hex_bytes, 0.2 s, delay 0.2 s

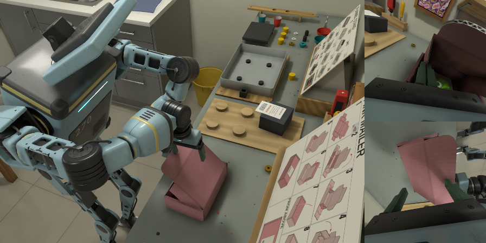R -41 870 728, 13 99 6, -90 9 42, 94. L -19 983 824, 93 21 -31, -28 -17 -95, 2. Base. Camera 1085, -5 70 71, 100 7 0

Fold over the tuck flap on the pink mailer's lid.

82E78D9506527F4839231800800800800800800FFF800800800
